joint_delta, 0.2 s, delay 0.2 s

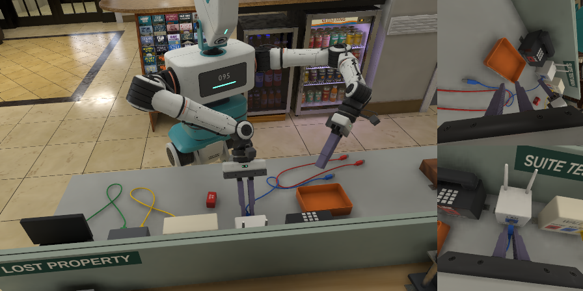R joints 115 22 -127 105 -109 68 112, 559 -162 43, 51 -23 -83, -41 -91 0, 14. L joints 99 49 -100 88 123 -58 -127, 550 132 108, 15 -61 -78, 33 -71 62, 28. Torso joints 268. Base. Camera 1081 -514 762, -72 37 -59, 48 87 -5

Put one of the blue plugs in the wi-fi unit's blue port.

R479511507456492490458486 L498496500495501500498500 B500500500
